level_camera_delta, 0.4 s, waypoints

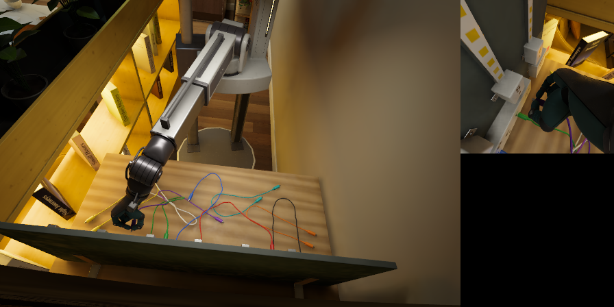R -237 752 226, 24 86 -45, -95 30 5, 0, tips 19 36 106, 19 56 104, 7 32 69, -8 28 63, -17 31 55. Base. Camera 899, 8 81 58, 100 -9 0

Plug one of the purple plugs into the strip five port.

R483556536507521514500t501515488i504482486m500500500r500501500l501500502
